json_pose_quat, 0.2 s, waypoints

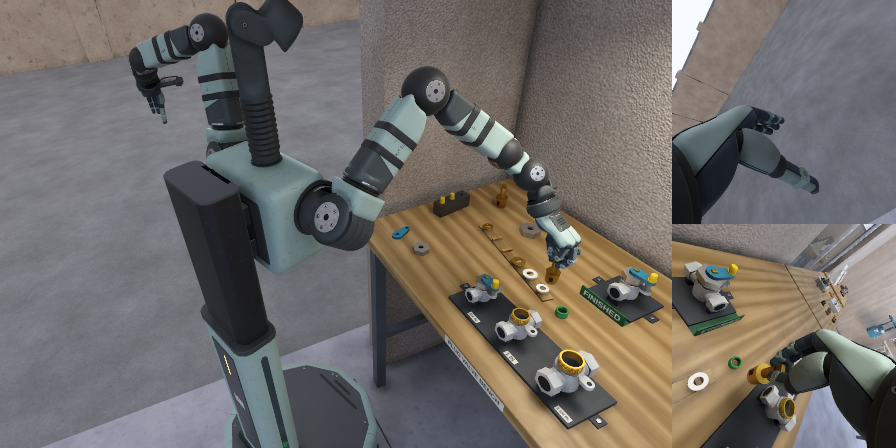R 433 -501 159, -1 0 -100, -14 -99 0, 5, tips 13 29 104, 21 46 105, 5 49 106, -8 36 47. L 75 630 319, 0 3 -100, -31 -95 -2, 81, tips 13 10 103, 18 -89 104, 3 -89 105, -11 -90 102. Base. Camera -384 -748 810, 52 63 -58, 74 -67 -7
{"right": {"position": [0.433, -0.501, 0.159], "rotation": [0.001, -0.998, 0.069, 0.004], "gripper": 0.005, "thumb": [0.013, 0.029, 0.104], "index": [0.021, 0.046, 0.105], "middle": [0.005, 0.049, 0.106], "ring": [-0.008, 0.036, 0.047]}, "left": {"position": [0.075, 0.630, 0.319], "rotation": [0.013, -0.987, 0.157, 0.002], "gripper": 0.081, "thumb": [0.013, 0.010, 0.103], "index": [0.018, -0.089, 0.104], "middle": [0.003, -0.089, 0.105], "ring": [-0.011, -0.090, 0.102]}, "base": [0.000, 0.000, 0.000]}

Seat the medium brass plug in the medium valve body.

{"right": {"position": [0.380, -0.500, 0.167], "rotation": [0.005, -0.976, 0.216, 0.007], "gripper": 0.000, "thumb": [0.015, 0.041, 0.100], "index": [0.019, 0.040, 0.103], "middle": [0.005, 0.041, 0.102]}, "left": {"rotation": [0.013, -0.987, 0.157, 0.001]}}
